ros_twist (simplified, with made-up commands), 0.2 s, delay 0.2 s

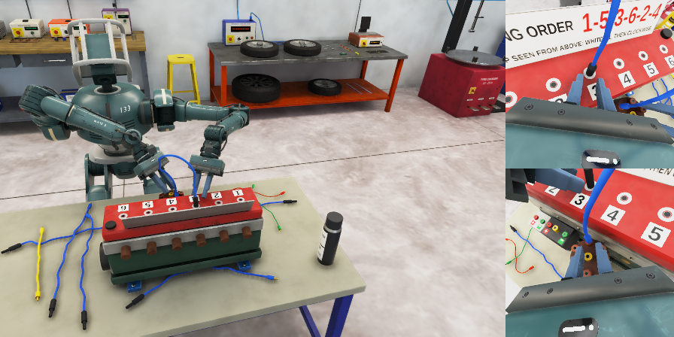R 474 186 226, 53 49 -70, 68 -73 1, 22. L 566 279 255, 62 -38 -69, -52 -85 0, 24. Base. Camera 1485 161 954, -80 26 -54, 28 96 5

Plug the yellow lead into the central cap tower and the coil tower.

right_twist: {linear: {x: -0.068, y: -0.213, z: -0.054}, angular: {x: -0.38, y: 0.47, z: -0.31}}
right_gripper: {position: 0.046}
left_twist: {linear: {x: -0.153, y: -0.096, z: 0.006}, angular: {x: 0.15, y: 0.06, z: -0.35}}
left_gripper: {position: 0.024}
cmd_vel: {linear: {x: 0.000, y: 0.000}, angular: {z: 0.00}}
